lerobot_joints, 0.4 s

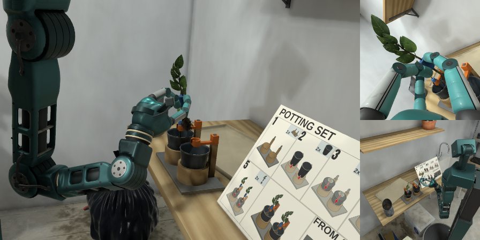R joints 64 -14 126 142 -72 81, 367 -130 1144, 94 19 28, 31 -18 -93, 17, tips 0 17 130, 14 8 155, -15 8 155. Torso joints 651. Base. Camera -228 -717 1367, 68 66 -32, 71 -70 7
{"j1.pos": 63.9, "j2.pos": -13.7, "j3.pos": 126.3, "j4.pos": 142.1, "j5.pos": -72.0, "j6.pos": 81.1, "grip.pos": 12, "thumb_x.pos": 0.0, "thumb_y.pos": 17.0, "thumb_z.pos": 129.6, "index_x.pos": 14.3, "index_y.pos": 8.3, "index_z.pos": 155.5, "middle_x.pos": -14.7, "middle_y.pos": 8.5, "middle_z.pos": 154.8, "t1.pos": 651.5, "forward.pos": 0.0, "left.pos": 0.0, "turn_left.pos": 0.0}

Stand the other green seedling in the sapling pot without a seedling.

{"j1.pos": 64.8, "j2.pos": -17.8, "j3.pos": 123.0, "j4.pos": 147.4, "j5.pos": -73.7, "j6.pos": 72.0, "grip.pos": 2, "thumb_x.pos": 0.0, "thumb_y.pos": 16.9, "thumb_z.pos": 129.7, "index_x.pos": 5.5, "index_y.pos": 3.2, "index_z.pos": 151.6, "middle_x.pos": -4.6, "middle_y.pos": 3.0, "middle_z.pos": 150.2, "t1.pos": 651.5, "forward.pos": 0.0, "left.pos": 0.0, "turn_left.pos": 0.0}
